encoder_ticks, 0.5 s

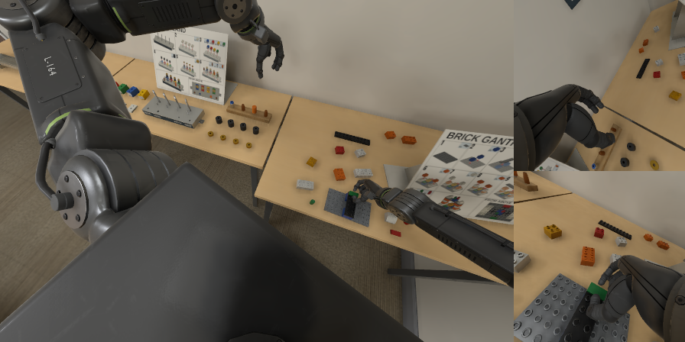R joints 73 42 -111 96 47 -29 72, 505 -104 816, -18 27 -95, 96 27 -10, 11, tips 14 22 90, 15 53 91, 5 38 53, -9 36 47, -19 35 43. L joints 129 73 -121 114 84 -60 33, 511 310 1125, 0 0 -100, -98 18 0, 45, tips 12 -10 104, 20 -68 105, 5 -68 105, -8 -34 55, -18 -33 50. Torso joints 765. Base. Camera 106 41 1416, 38 29 -88, 61 -79 0
2880,2527,784,3145,2578,1721,2863,11,14,22,90,15,53,91,5,38,53,-9,36,47,-19,35,43,3521,2876,672,3340,3003,1368,2419,45,12,-10,104,20,-68,105,5,-68,105,-8,-34,55,-18,-33,50,765,0,0,2048

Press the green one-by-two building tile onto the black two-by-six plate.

2903,2539,786,3172,2599,1703,2855,19,14,17,90,13,60,91,5,36,61,-9,34,53,-18,33,48,3521,2876,672,3340,3003,1368,2419,45,12,-11,104,20,-68,105,5,-68,105,-8,-34,55,-17,-33,50,765,0,0,2048
